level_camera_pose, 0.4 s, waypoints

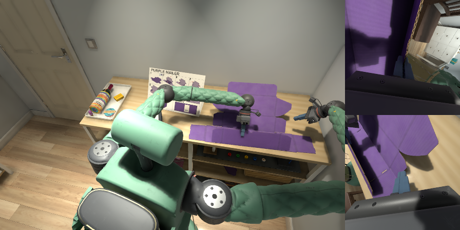R 707 960 805, -52 77 37, 58 0 81, 0. L 373 1018 745, -12 79 -60, -15 -61 -78, 3. Base. Camera 1902, -5 74 68, 100 7 0
R677740451448577537558500581000 L593755436488579440485439422003 B500500500

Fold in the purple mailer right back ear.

R676744451448577537558500581000 L593754435490583445484444419000
